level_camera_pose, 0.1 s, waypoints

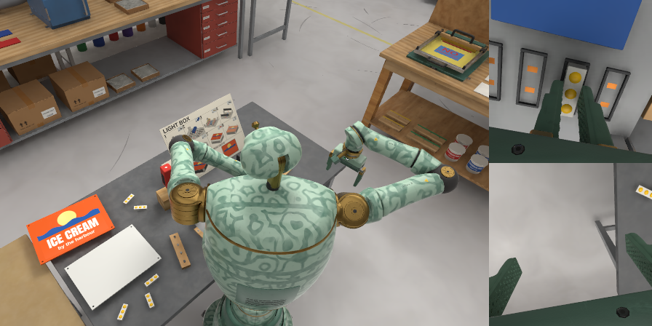R 430 993 882, 0 100 0, -76 0 66, 110. L 54 1282 948, -1 100 0, -70 -1 71, 17. Base. Camera 1305, 4 73 68, 100 -5 0
R607748470500600500424500566110 L513821487499600500430499571017 B500500500

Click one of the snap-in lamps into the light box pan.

R607748471 L513824487500600500431500572000
